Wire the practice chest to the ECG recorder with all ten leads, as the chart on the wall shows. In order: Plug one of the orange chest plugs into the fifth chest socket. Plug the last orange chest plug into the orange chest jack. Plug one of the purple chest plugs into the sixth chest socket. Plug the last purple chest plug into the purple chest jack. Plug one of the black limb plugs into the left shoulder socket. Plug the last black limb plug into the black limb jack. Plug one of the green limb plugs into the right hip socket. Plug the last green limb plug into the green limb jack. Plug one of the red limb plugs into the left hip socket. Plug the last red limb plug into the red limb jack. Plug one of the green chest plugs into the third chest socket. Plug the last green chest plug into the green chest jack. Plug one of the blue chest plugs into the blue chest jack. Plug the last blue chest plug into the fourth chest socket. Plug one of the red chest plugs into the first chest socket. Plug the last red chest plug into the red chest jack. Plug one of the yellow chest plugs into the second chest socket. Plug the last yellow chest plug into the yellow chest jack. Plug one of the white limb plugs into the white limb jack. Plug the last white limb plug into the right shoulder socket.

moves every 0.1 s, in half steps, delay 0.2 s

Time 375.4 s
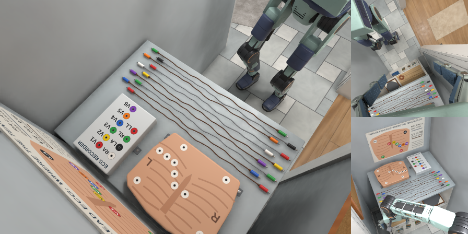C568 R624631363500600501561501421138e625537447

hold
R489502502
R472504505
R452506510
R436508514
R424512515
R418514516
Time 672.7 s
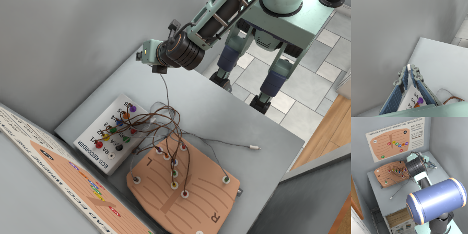C568 R463659370450570550586548518011e560557368

R512534532524474488500e510512484
R509542523524474488500
R505546515524474488500
R504552507525472486500
R502552499524472488500
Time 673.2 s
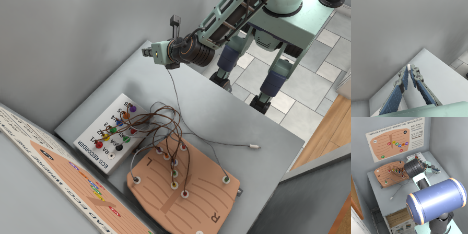C568 R466665379445565553583532546011e562559366

R502552499524472488500
R499552498524474488500
R499554498519478492500
R499552498513486494500
R502550499
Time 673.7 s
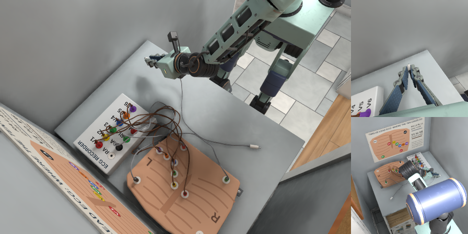C568 R467679380439559553570509571011e561570356

R500550500502498499500
R500544500
R503534500
R503524500
R500516500
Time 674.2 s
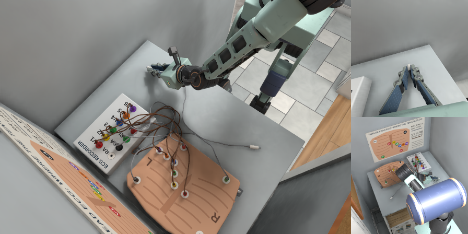C568 R466694380437557552563499577011e560582348

hold
hold
hold
hold
R500500500499500498510
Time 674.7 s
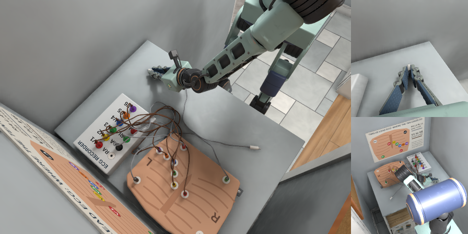C568 R466698380436557552563500577011e559585347

R500500500499500498507
hold
hold
R502498499
R505488496
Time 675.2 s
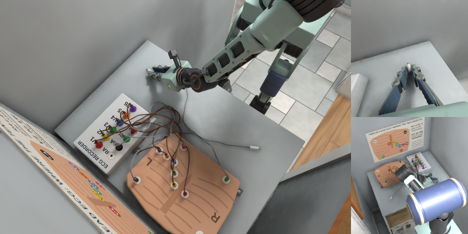C568 R466698380437558552563500578018e559584347

R512478490
R527474477
R542478467
R544486465
R535494473501500502500
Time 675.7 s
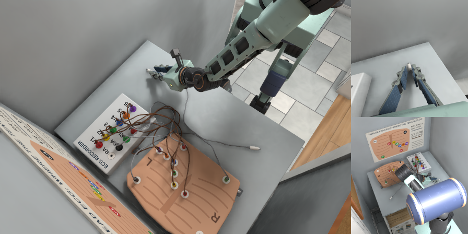C568 R470694377437558552563500578018e561580349

R517498486
R506502495
hold
hold
R488502510500496500500
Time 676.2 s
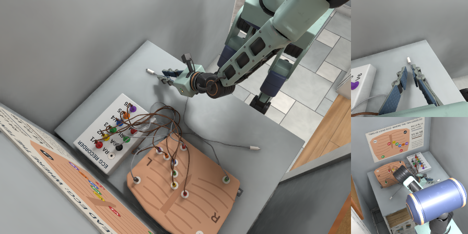C568 R477692372436557552563500578018e566578349

R475502524500494500500
R471504527500492500500
R470506526500492500500
R473510523500492500500
R473514523500492500500
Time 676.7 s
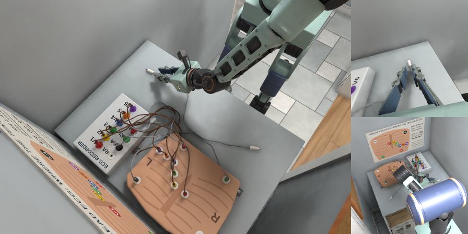C568 R473693376434557549560500580018e565579348

R477516519500492500500
R480520517500494500500
R487518509500496500500
R493514504
R498510501
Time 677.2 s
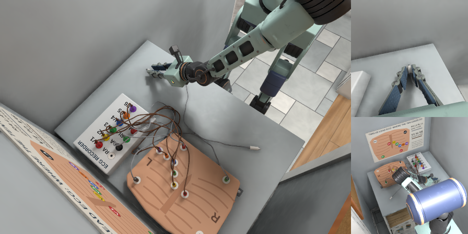C568 R466697381431557545554500584018e565585345

hold
hold
R500504500499500498482
hold
hold
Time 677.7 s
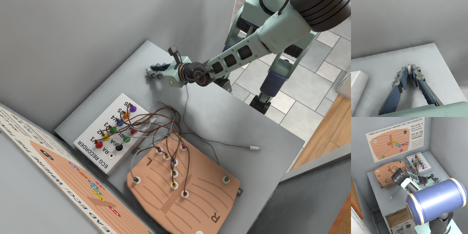C568 R465699382431557544554500584018e565588344

hold
hold
hold
R499496496
R498482491497502500500
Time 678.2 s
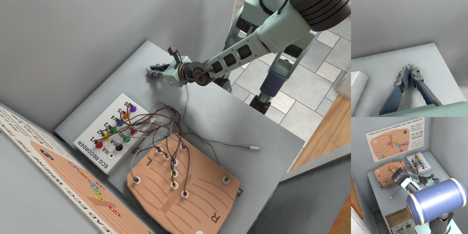C568 R465699382431557544554500584011e565588344

R497462490494506502500
R497448487488512505500
R495442485484518509500
R493442485479524510500
R493442482477526509500
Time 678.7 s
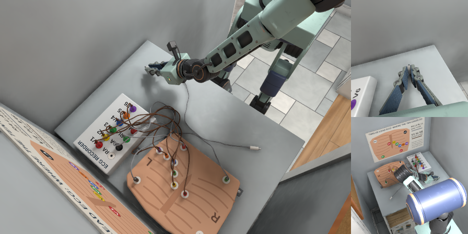C568 R464690379432559545559507580011e564579349

R493444480475528511500
R493446480475528511500
R491446474475528511500
R492450472475528511500
R491452468475528511500
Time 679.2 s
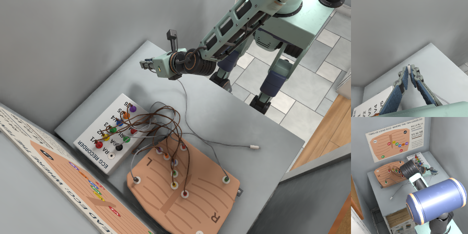C568 R463676375437562547574528562011e562566359

R489456462476528512500
R488460458476528512500
R488468452475526511500
R488476449475526511500
R487482445473528512500
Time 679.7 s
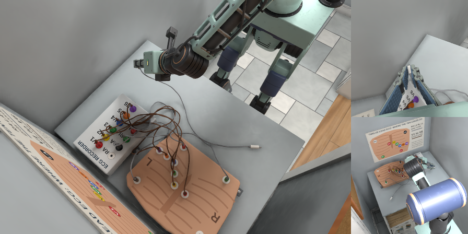C568 R460662364444567548582549529011e560561364

R487490445475526511500
R486494444473526512500
R486500444475528511500
R488500442475526511500
R488500442475526511500
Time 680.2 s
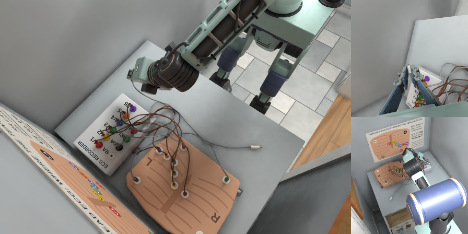C568 R457659351448572545580560497011e557565362

R487500445473526512500
R486500444473528512500
R488500442473526512500
R489502444475526511500
R489502444475526511500
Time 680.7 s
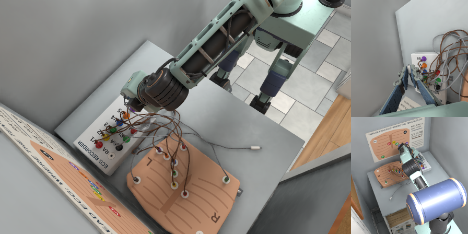C568 R453659333451578540566563459011e553573357

R486500444472526511500
R488500442472526511500
R489500444475526511500
R488500442475528511500
R486500444475526511500
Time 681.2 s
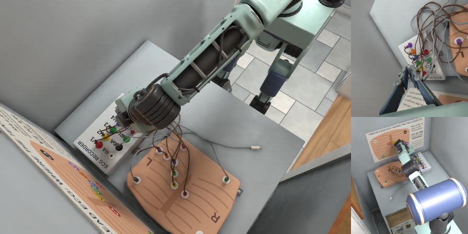C568 R450659318452581533545555430011e548582353

R486502444473526512500
R486504444473526512500
R484512448475526511500
R483518459479522510500
R483524465479522510500
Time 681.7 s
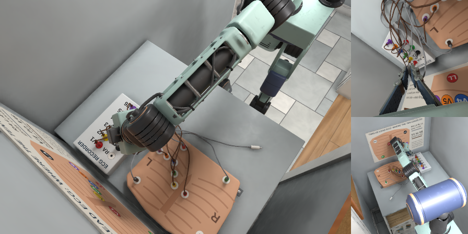C568 R447660302451583526519539410011e541597350

R484536472477522509500e458578509
R482550479475526511500e484546503
R478552487475528511500e510506494
R481552490473526512500e522478486
R483552499477522509500e524478488
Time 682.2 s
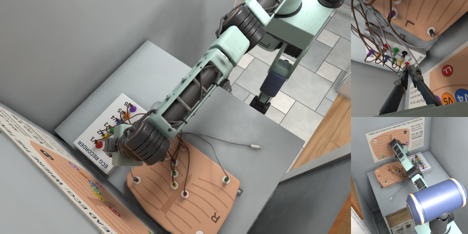C568 R442670294448583520494520402011e531616351

R489548499480518507500
R490532501485514507500
R493524501491508505500
R497512500496504501500
hold
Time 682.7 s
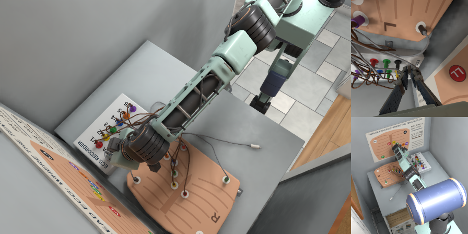C568 R438681294445582515476502403011e536613348

hold
hold
R497502503
R497502505
R498506504
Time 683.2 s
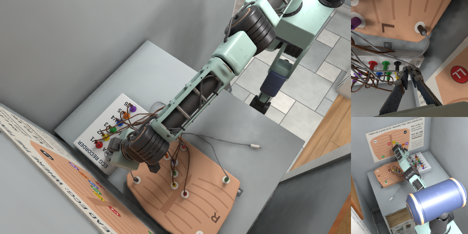C568 R438682294445582515474500403011e536613348

R500510500
R502514499
R501516502
R503518500
R503522500
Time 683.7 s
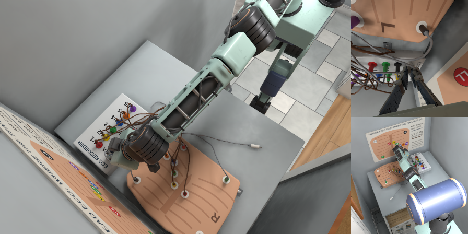C568 R438684295444582515474500403011e536614348

R503524500
R503526500
R503526500
hold
R503512500
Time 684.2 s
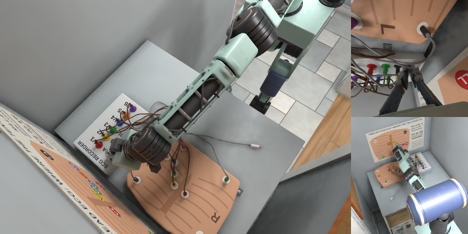C568 R438686295443581515474499403011e537614347

R500506500
R500502500
R500498500
R500496500
hold
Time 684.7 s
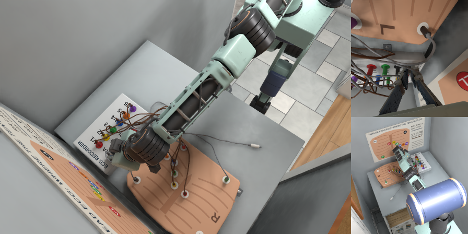C568 R438686295444582515474500403011e536615348

hold
R500498500500500500510
R500498500500500500507
hold
hold
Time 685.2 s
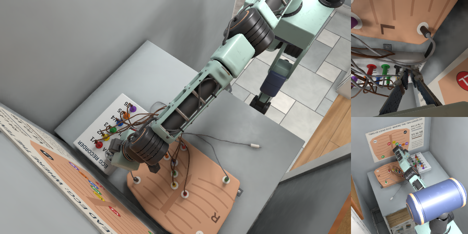C568 R438686295445582515474500403011e536615348

R504494499
R513482497
R525464495
R535450491499500498500
R545436488498500491500
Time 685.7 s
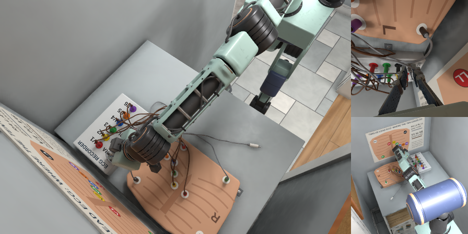C568 R439684295445582515474500403018e537612347

R555428490497502484500
R566432497495502475500
R579444504491502468500
R586460511489502465500
R591480517490502464500
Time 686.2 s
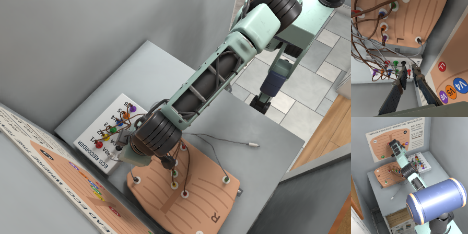C568 R452667292454588512474500404018e543596348

R592492522490500464500
R592498524490500464500
R591498527490502461500
R590500526490502461500
R590502526490502461500
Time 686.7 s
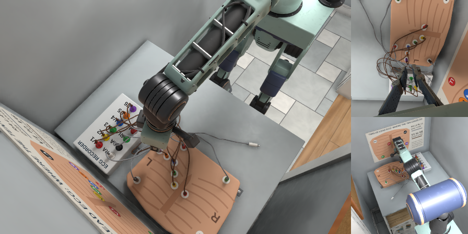C568 R476661297484599502473498404018e548576357

R590502526490502464500
R591504527490502464500
R589504527490500464500
R587504525490500461500
R589506524490502461500
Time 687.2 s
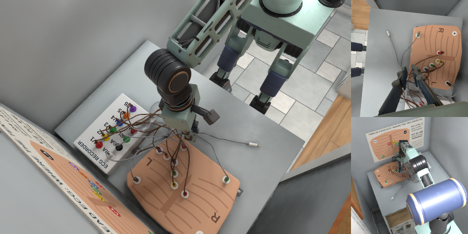C568 R504662304520597491470498405018e548564367

R585520525490502464500
R579538522490502464500e480506507
R564560516489502462500
R547580509489500462500
R529586507490500464500
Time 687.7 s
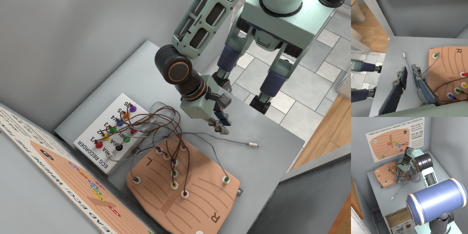C568 R526668311551584482469499405018e545560374

R514578501490502464500
R506562500491502468500
R501548502492502475500
R500528500494502487500
R500512500498500494500
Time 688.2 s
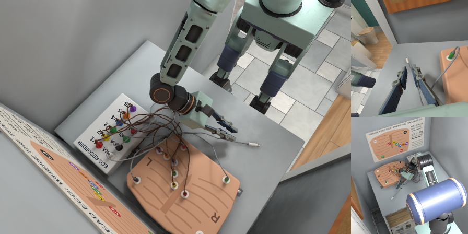C568 R532686312574563475468500405018e528579369

hold
hold
hold
R520506496
R539512490500496500500
R549514490500494500500
